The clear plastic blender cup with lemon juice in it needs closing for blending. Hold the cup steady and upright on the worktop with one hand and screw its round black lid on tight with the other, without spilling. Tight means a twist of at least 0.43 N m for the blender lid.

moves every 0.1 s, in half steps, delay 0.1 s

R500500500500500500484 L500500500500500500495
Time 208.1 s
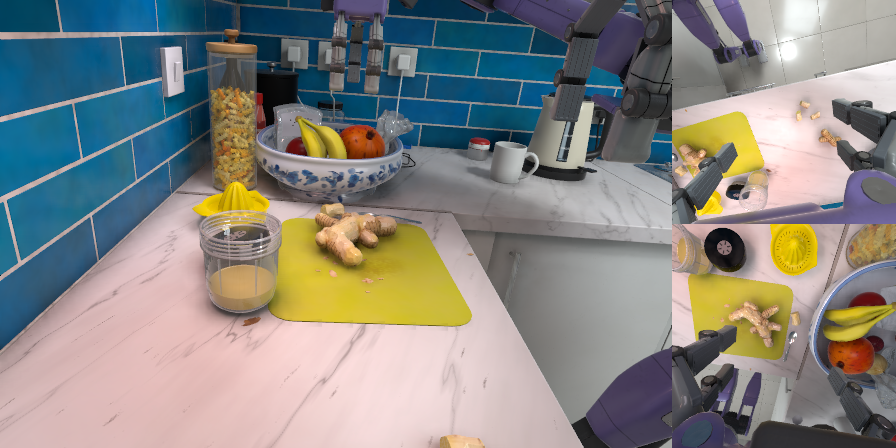C523 R509520449500600500502500600128e572472504 L550513333500600500498500400128e602467268

R497500497500502500500 L496502501502498499500
R493502492500508500500 L490506503505492496500
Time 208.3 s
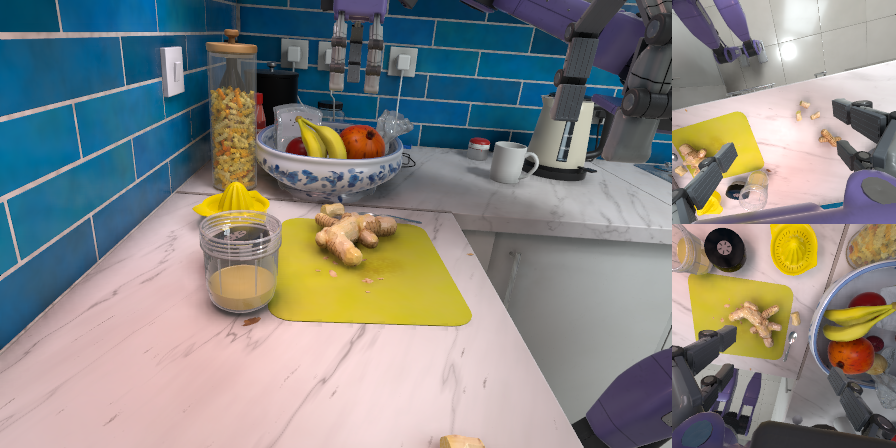C523 R508520449500600500503500600128e571472503 L550513333500600501498501400126e602467268

R485504486497514499500 L479514507513484494500
R477506480495522497500 L468522512520476491500
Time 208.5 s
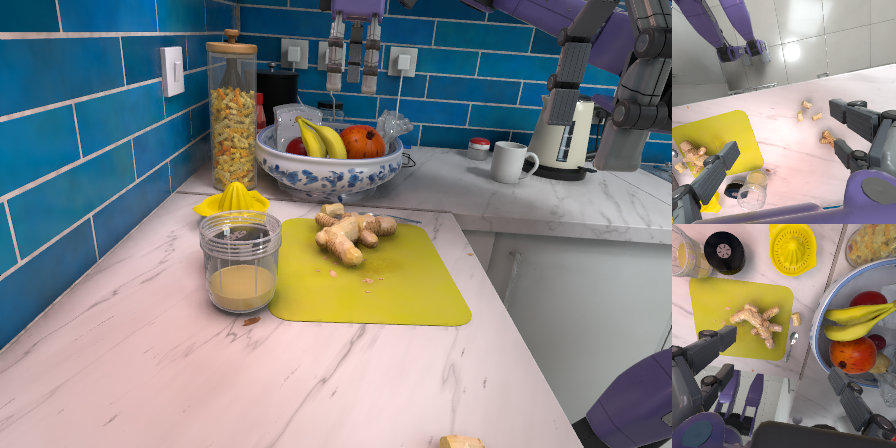C523 R507520448500600499508501600122e570472502 L548515334502600505504505400123e601468268

R467510471494530496500 L456530518527468487500
R461512462494538496500 L444536522534460483500
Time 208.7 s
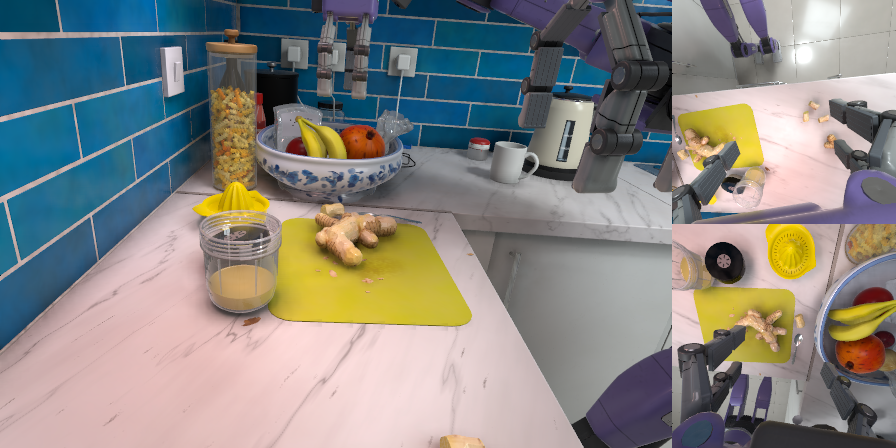C523 R504521445502600497519503598112e567472499 L543518336506599515516514402123e600469269

R456514460494542496500 L438540522540454481500
R455516458494544496500 L436542525540452481500
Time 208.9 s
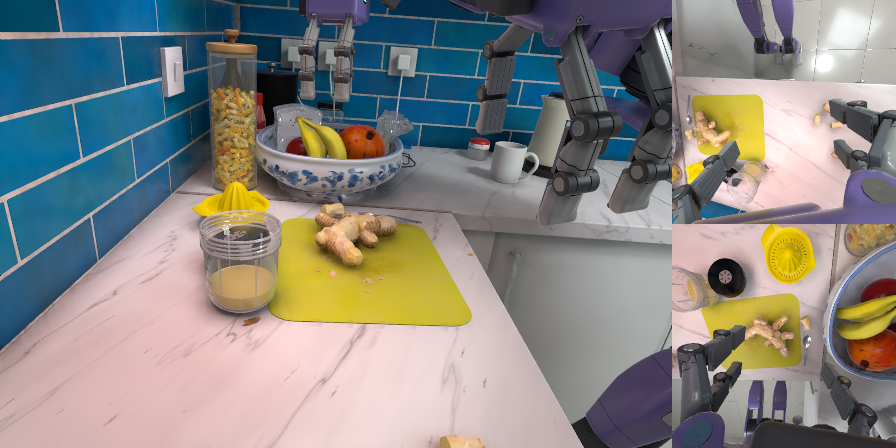C523 R499523440503600494535504594112e563473495 L536522338510595531534526410123e597470269

R455516458496546493500 L436542525540452481500
R455516458496546493500 L435542527541452483500
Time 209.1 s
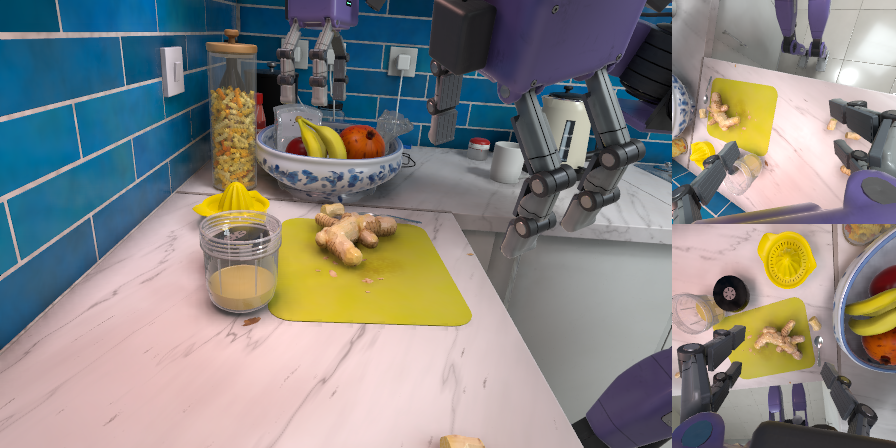C523 R494524436505600492551504586112e559474489 L530527341511588546552534422123e595472269

R455520458496544493500e470506451 L435544527543450482500e487516500
R457522457496544493500 L437544526542450480500
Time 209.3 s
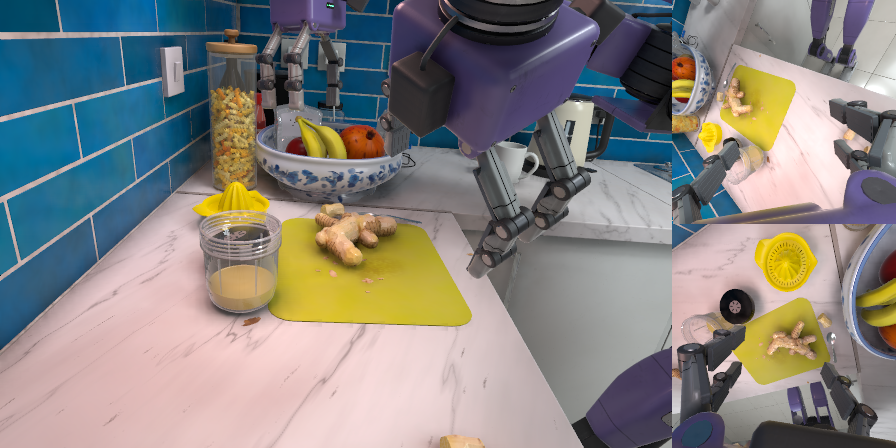C523 R489527431507599489565504576112e555475483 L523532344507579561568541439123e593474269

R457520459496544493500 L437542526540450481500
R458524461495544491500 L437546526541450483500
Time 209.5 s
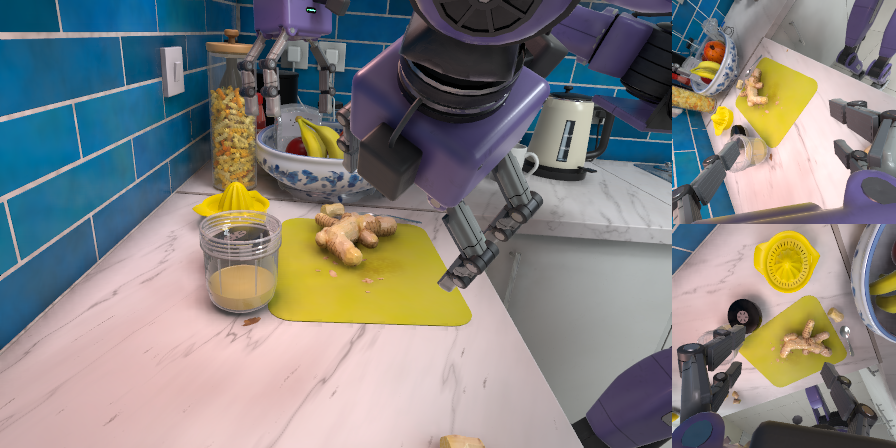C523 R484529427508599487577502563112e552477477 L516536347501569572581542459123e591476270

R458528461495544491500 L437546526543450482500
R458532461497544490500 L439546526542450480500
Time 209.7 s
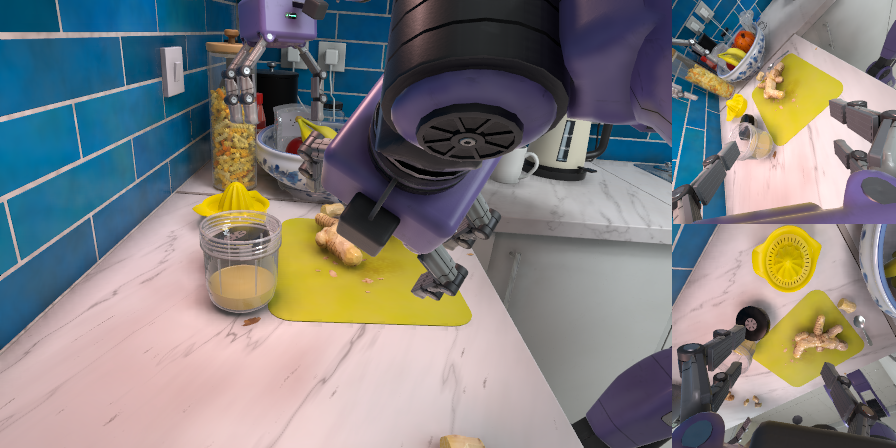C523 R479532422509598483587500549112e548479471 L509542350491557582590540481123e589480270

R460532460497544490500 L442548527540450481500
R462534462496544489500 L442550527541450483500e476542504
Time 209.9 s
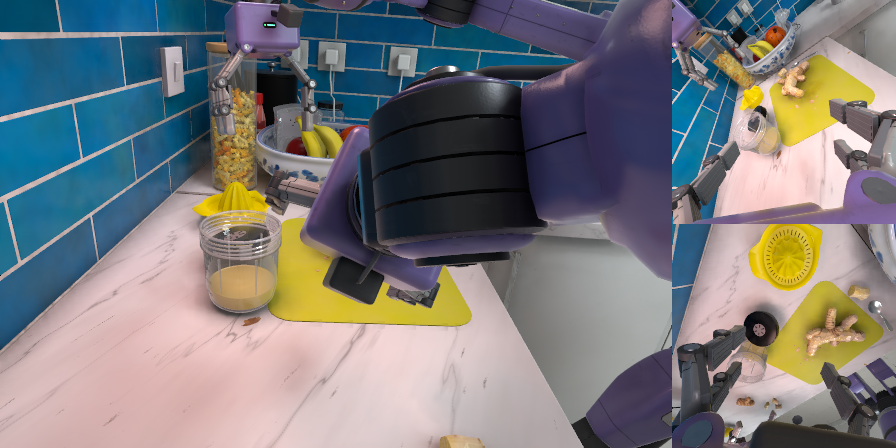C523 R474536417511597480595496530112e545482464 L501548354477543587594532510123e586485270

R464538467498542488500 L446550528541452483500e479552500
R467542471498540488500 L450550527538454481500
